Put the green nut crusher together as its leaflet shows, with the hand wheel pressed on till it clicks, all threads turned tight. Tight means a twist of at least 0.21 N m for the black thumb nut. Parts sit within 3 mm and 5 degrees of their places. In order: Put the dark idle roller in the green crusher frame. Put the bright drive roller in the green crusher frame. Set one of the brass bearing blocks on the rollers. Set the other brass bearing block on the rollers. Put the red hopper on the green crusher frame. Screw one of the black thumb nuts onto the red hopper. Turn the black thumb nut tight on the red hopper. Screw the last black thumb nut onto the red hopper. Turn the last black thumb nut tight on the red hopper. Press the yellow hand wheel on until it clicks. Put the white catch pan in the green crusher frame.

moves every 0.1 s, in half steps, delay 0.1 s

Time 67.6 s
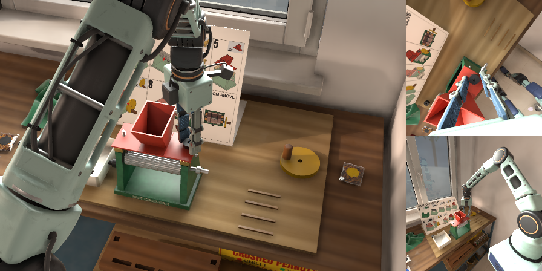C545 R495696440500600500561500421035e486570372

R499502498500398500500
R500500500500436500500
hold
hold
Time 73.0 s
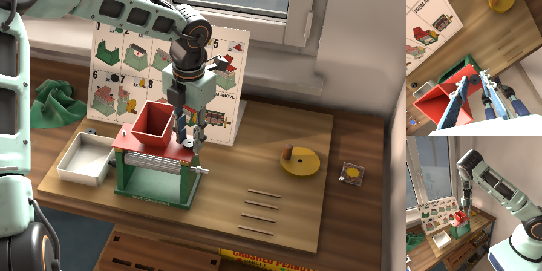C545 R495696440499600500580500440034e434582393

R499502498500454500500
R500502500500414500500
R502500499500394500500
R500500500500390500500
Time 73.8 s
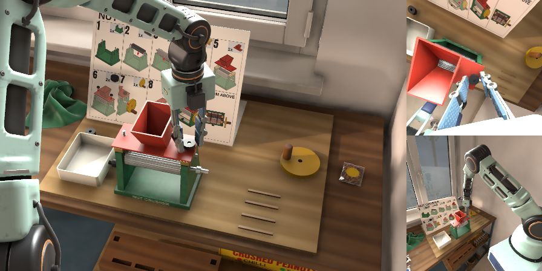C545 R495696439500600500587500550034e444575389

R500500500500392500500e529486490
R500500500500392500500
R500500500500392500500
R500500500499392503500
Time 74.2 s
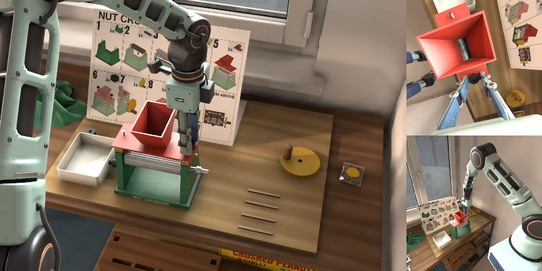C545 R495696439500600500522500598034e451571386

R500500500498392501500
R500500500500392500500
R499500498501392502500
R501500497501392502500
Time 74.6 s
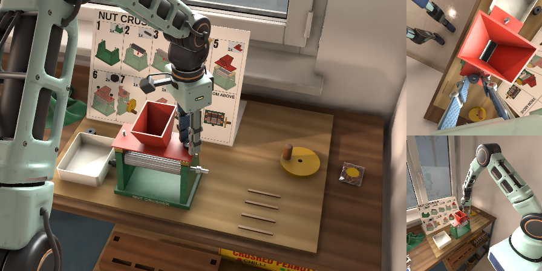C545 R495696440500600500443500582034e459569383

R500500500500392500500
R500500500500392500500
R500500500500390500500
R500500500500392500500
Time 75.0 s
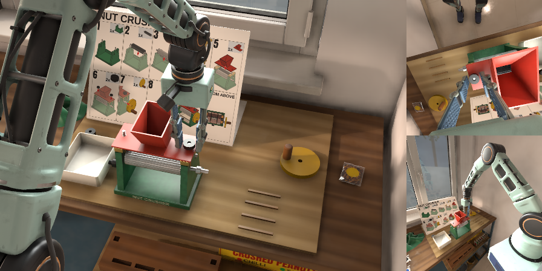C545 R495696439500600500401500514034e466568380

R500500500500390500500e528500488
R500500500501392502500
R500500500501392502500
R500500500500392500500
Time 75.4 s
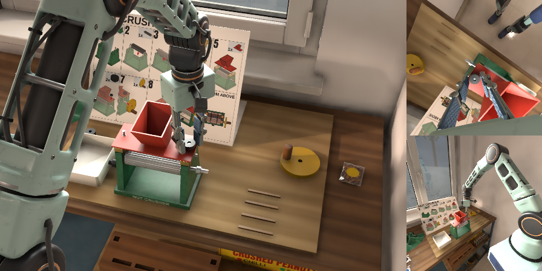C545 R495696439500600500423500437034e473568377

R500500500500392500500
R500500500500392500500
R502500499500392500500
R500502500500392500500
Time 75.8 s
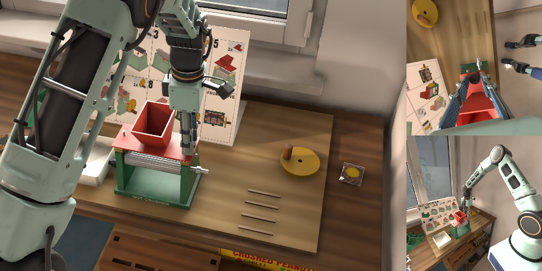C545 R495696439500600500493500400034e481569374

R500502500498392501500
R500500500498390501500
R500500500501392502500e530510487
R499500498501398502500
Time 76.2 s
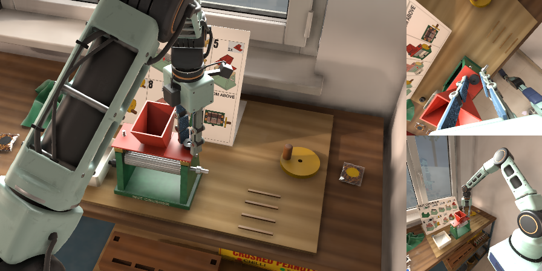C545 R495696439500600499568499427034e488571371

R497500499501438502500
R500500500500478500500
hold
R498500501500500500488
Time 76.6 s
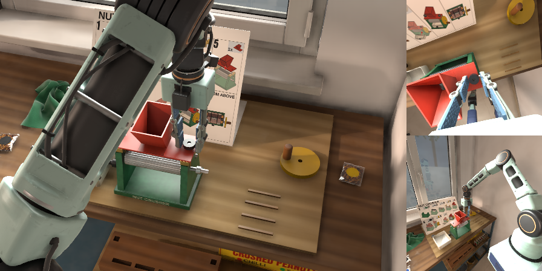C545 R495696439500600500595500469034e492573369

hold
hold
hold
hold
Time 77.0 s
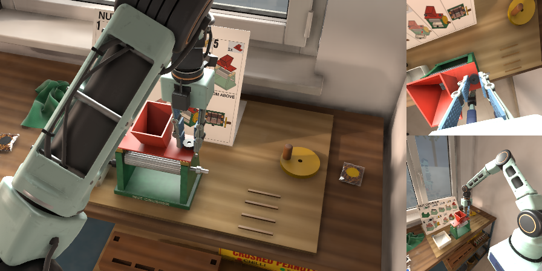C545 R495696439500600500595500469026e492573370

hold
R502500499500546500500
R502500499500592500500
R502500499499610498500
R500500500499610498500
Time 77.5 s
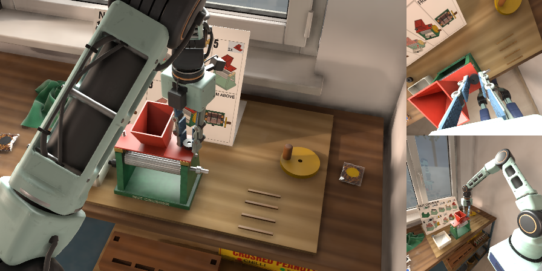C545 R495696439499600500579501439026e490571370

R500500500499608498500
R500500500499608498500
R500500500499608498500
R500500500499608498500
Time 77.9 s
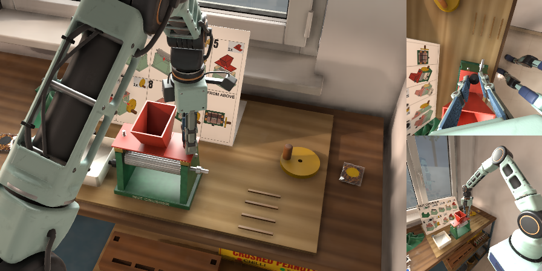C545 R495696439500600500499500400026e480569374

R500498500500608500500
R501498502500610500500
R501498502499610498500
R501498502499606498500
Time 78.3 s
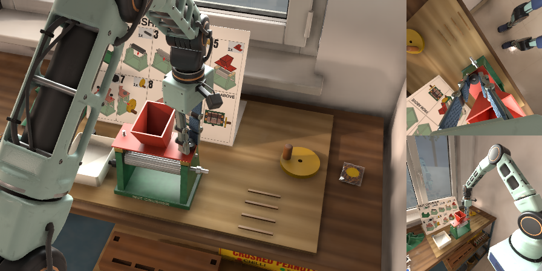C545 R495696439499600500433500426026e475568376

R501498502500606500500e461498516
R501498502500608500500
R501498502499608498500
R501498502499606498500
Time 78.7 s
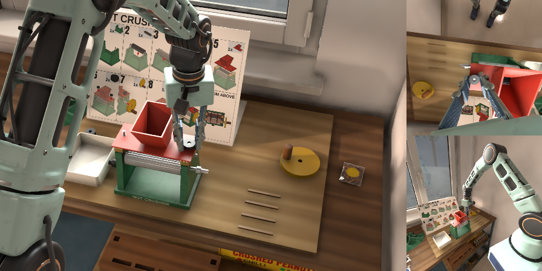C545 R495696439499600500400499499026e467568380

R501498502500608500500
R501498502499608498500
R501498502499608498500
R501498502501608497500
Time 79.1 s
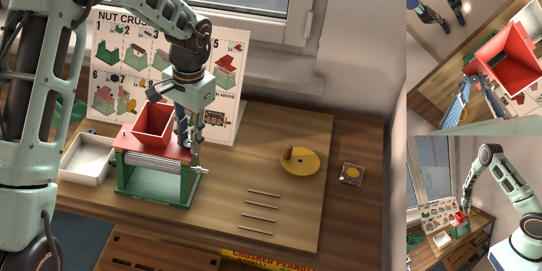C545 R495696439499600500430500572025e460569383

R501498502501608497500
R501498502499608498500
R501498502500610500500
R501498502499610498500
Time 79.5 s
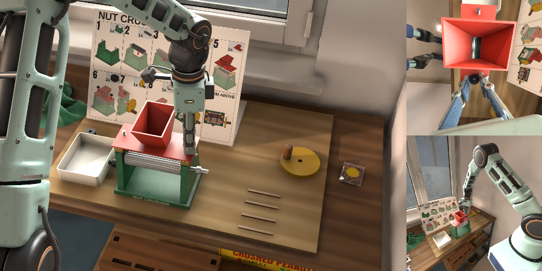C545 R495697439499600500504500600025e453571385

R501498502499606498500
R501498502499608498500e460520515
R501498502500610500500
R501498502500606500500
